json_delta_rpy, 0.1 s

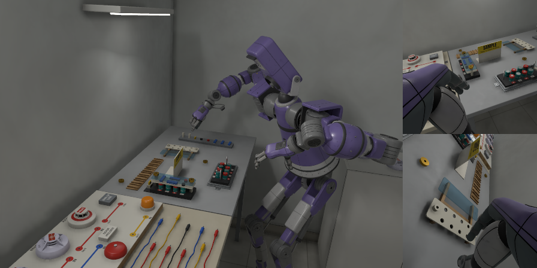R 321 -491 935, 23 -32 -92, 81 59 0, 15, tips 15 25 125, 15 68 126, 6 43 74, -10 41 66. L 361 298 1062, -27 -32 -91, -76 65 0, 96, tips 15 12 123, 21 -106 124, 4 -106 125, -13 -107 122. Base. Camera 1111 1183 1582, -42 -84 -35, -90 43 5

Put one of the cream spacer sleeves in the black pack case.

{"base": {"forward": 0.0, "left": -13.2, "turn_left": 0.0}}
